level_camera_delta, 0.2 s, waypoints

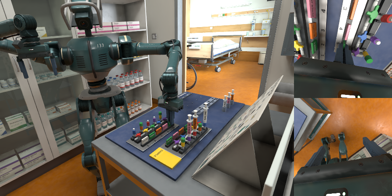R -483 153 754, 0 100 0, -97 0 -23, 110. L 83 417 724, 0 100 0, -72 0 69, 4. Base. Camera 465, -3 37 93, 100 7 0

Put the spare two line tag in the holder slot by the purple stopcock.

R500500500 L500501500500500500510 B500500500
